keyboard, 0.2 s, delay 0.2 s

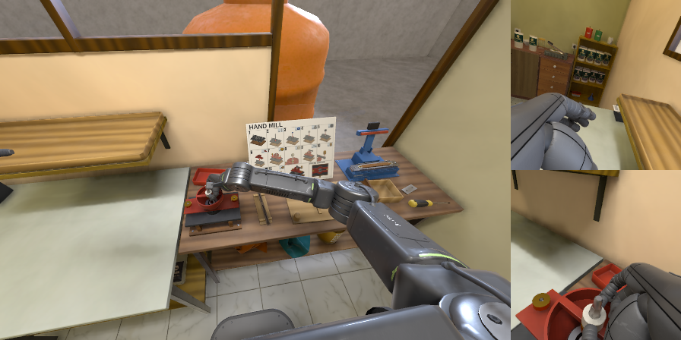R -169 505 368, -46 87 -20, -40 0 92, 10, tips 14 23 91, 15 53 92, 5 38 54, -9 35 49, -18 34 44. L -467 186 198, -36 56 74, 90 0 44, 81, tips 13 10 103, 18 -89 104, 3 -89 105, -11 -90 102, -24 -88 86. Base. Head -9 46. Camera 667, 0 72 70, 100 0 0

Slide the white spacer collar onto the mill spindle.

R> r1 thumb 0 -2 1 index -1 4 1
